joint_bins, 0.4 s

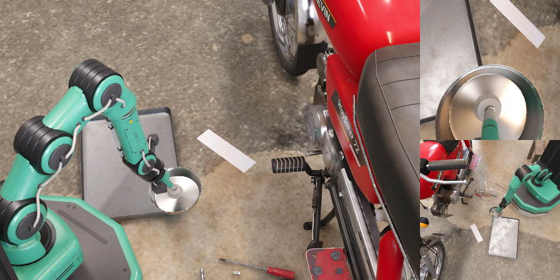R joints 5 46 12 114 3 -17 133, 517 -41 89, 42 -5 -91, 57 -76 31, 0. Torso joints 38. Camera -318 -809 1577, 53 41 -75, 59 -80 -2

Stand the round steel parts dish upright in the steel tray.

88 123 133 133 125 129 132 0 128
